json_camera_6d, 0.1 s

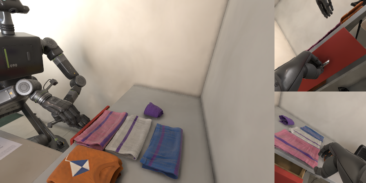R -289 133 665, 28 87 41, 92 -12 -37, 40, tips 15 20 124, 21 74 125, 4 75 125, -13 75 122, -27 77 109. L -314 239 919, 69 72 6, -65 59 47, 0, tips 15 -46 123, 20 -53 125, 3 -49 124, -12 -54 121, -28 -59 110. Base. Camera 1304, 9 -91 -40
{"right": {"position": [-0.289, 0.133, 0.665], "rotation": [0.271, -0.480, 0.834, 0.922, -0.120, -0.368], "gripper": 0.040, "thumb": [0.015, 0.020, 0.124], "index": [0.021, 0.074, 0.125], "middle": [0.004, 0.075, 0.125], "ring": [-0.013, 0.075, 0.122], "little": [-0.027, 0.077, 0.109]}, "left": {"position": [-0.314, 0.239, 0.919], "rotation": [-0.307, 0.366, -0.879, -0.655, 0.589, 0.474], "gripper": 0.000, "thumb": [0.015, -0.046, 0.123], "index": [0.020, -0.053, 0.125], "middle": [0.003, -0.049, 0.124], "ring": [-0.012, -0.054, 0.121], "little": [-0.028, -0.059, 0.110]}, "base": [0.000, 0.000, 0.000]}

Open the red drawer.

{"right": {"position": [-0.290, 0.132, 0.665], "rotation": [0.271, -0.480, 0.835, 0.922, -0.121, -0.369], "gripper": 0.040, "thumb": [0.015, 0.020, 0.124], "index": [0.021, 0.074, 0.125], "middle": [0.004, 0.074, 0.125], "ring": [-0.013, 0.074, 0.122], "little": [-0.027, 0.077, 0.109]}, "left": {"position": [-0.332, 0.231, 0.922], "rotation": [-0.302, 0.356, -0.884, -0.654, 0.597, 0.464], "gripper": 0.000, "thumb": [0.021, -0.082, 0.100], "index": [0.019, -0.033, 0.114], "middle": [0.005, -0.041, 0.120], "ring": [-0.011, -0.050, 0.119], "little": [-0.028, -0.055, 0.109]}, "base": [0.000, 0.000, 0.000]}
